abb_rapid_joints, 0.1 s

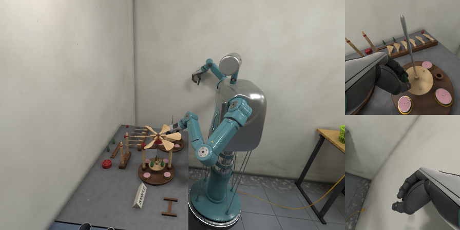R joints -50 60 98 131 80 -98 30, 270 -521 325, 0 0 -100, 90 -43 0, 6, tips 13 17 124, 20 36 109, 5 38 107. L joints 43 37 -60 131 20 -87 92, 419 76 103, 1 -39 -92, -98 -20 7, 15, tips 15 -31 124, 21 -59 126, 4 -61 125. Torso joints 310. Base. Camera 382 1142 784, 4 -90 -44, -99 -8 7
T_ROB_R: MoveAbsJ [-49.8,59.7,98.1,131.3,80.3,-97.7,30.1], vmax, fine, tool0;
T_ROB_R: g_MoveTo 5.6;
T_ROB_R: Set_thumb [13.2,16.7,124.3];
T_ROB_R: Set_index [20.0,36.4,108.6];
T_ROB_R: Set_middle [4.9,38.3,107.0];
T_ROB_L: MoveAbsJ [43.2,36.7,-60.5,131.2,20.3,-86.9,91.7], vmax, fine, tool0;
T_ROB_L: g_MoveTo 14.5;
T_ROB_L: Set_thumb [14.6,-30.5,124.2];
T_ROB_L: Set_index [21.4,-58.7,126.2];
T_ROB_L: Set_middle [4.3,-61.4,125.0];
Set_torso [309.6];
Set_base [0.0,0.0,0.0];

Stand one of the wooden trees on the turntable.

T_ROB_R: MoveAbsJ [-49.9,59.7,98.1,131.3,80.3,-97.7,30.0], vmax, fine, tool0;
T_ROB_R: g_MoveTo 5.8;
T_ROB_R: Set_thumb [13.3,16.7,124.3];
T_ROB_R: Set_index [20.0,36.3,108.6];
T_ROB_R: Set_middle [4.9,38.1,106.8];
T_ROB_L: MoveAbsJ [41.3,36.3,-59.5,127.6,15.1,-80.5,93.3], vmax, fine, tool0;
T_ROB_L: g_MoveTo 0.0;
T_ROB_L: Set_thumb [15.3,-34.7,123.5];
T_ROB_L: Set_index [20.6,-54.5,124.8];
T_ROB_L: Set_middle [4.4,-61.0,124.7];
Set_base [0.0,0.1,0.0];
